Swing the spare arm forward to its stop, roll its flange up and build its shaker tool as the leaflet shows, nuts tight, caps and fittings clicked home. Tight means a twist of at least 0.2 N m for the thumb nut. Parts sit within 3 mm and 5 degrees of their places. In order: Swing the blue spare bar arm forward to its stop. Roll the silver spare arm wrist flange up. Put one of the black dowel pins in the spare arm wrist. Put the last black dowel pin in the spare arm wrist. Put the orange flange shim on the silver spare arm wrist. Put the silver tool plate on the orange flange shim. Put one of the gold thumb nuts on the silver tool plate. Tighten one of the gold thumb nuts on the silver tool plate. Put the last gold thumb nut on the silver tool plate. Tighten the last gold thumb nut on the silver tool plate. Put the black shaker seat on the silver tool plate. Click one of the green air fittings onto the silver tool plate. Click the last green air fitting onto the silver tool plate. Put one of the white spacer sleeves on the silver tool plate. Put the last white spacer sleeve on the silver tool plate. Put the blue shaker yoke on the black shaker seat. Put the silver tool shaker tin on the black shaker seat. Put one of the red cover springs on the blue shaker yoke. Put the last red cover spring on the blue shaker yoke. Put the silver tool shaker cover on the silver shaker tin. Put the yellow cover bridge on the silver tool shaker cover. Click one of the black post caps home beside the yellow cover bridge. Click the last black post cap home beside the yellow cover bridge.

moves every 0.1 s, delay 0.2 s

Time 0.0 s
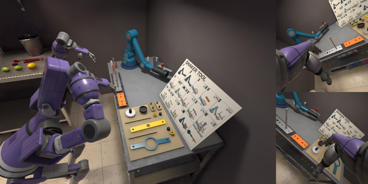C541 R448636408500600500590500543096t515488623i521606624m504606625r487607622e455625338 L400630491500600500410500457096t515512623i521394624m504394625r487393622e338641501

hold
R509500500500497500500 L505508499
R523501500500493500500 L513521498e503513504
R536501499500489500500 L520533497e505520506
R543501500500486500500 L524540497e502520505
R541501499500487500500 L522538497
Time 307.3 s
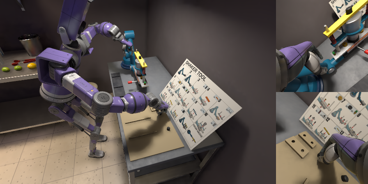C541 R539687417500600500587500549004t515533624i515560625m506544566r490541558e455618370 L478636538500600500400500492022t515479624i515428626m506457574r490460566e400597589

R498458534e510479508
R497459534e511478510
R497458534
R497459535
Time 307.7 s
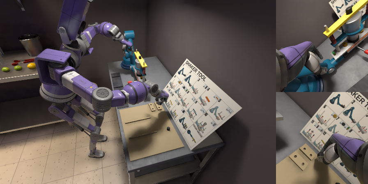C541 R538669429501600500587499549005t516533624i516560625m507545563r490542556e458609372 L478636538500600500400500492022t515479624i515428626m506457574r490460566e400597589

R497459535
R494459536
R491461536e509478517
R488462536
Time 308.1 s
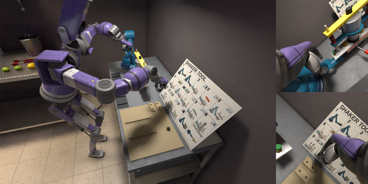C541 R537652443500600500587500549005t516533624i516560625m507545563r490542556e463602379 L478636538500600500400500492022t515479624i515428626m506457574r490460566e400597589

R486464536
R485464537
R486465536
R485464537
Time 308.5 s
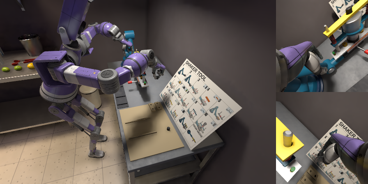C541 R532636459500600500587500549005t516533624i516560625m507545563r490542556e467593387 L478636538500600500400500492022t515479624i515428626m506457574r490460566e400597589

R485465536500501501500e504477527
R484466536e503477529
R481469539e501479529
R477475541e501482531
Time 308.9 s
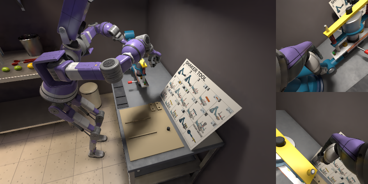C541 R525620475500600500588500548005t516533624i516560625m507545563r490542556e469584399 L478636538500600500400500492022t515479624i515428626m506457574r490460566e400597589

R474482542e499485530
R471488542e498485532
R470488542500500499500e497488532
R470489541t502522492r499501500e495488533
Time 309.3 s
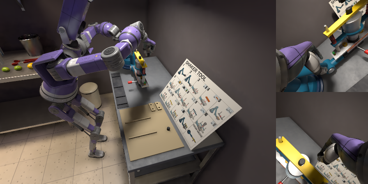C541 R515611492499600500588500548005t516533624i516560625m507545563r490542556e468577412 L478636538500600500400500492022t515479624i515428626m506457574r490460566e400597589

R470490541e491482534
R471491540e488480534
R477499531e491488527
R485508519
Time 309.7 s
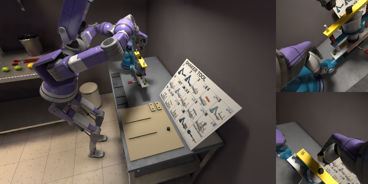C541 R502606510500600500588500548005t516533624i516560625m507545563r489543556e465570427 L478636538500600500400500492022t515479624i515428626m506457574r490460566e400597589

R494507509
R498503503 L500500500
hold
hold
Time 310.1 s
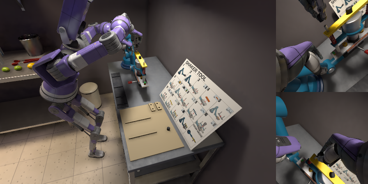C541 R497608518500600500588500548005t516533624i516560625m507545563r489543556e464569431 L478636538500600500400500492022t515479624i515428626m506457574r490460566e400597589

R501503500
R501507500
R500508500
R500507500
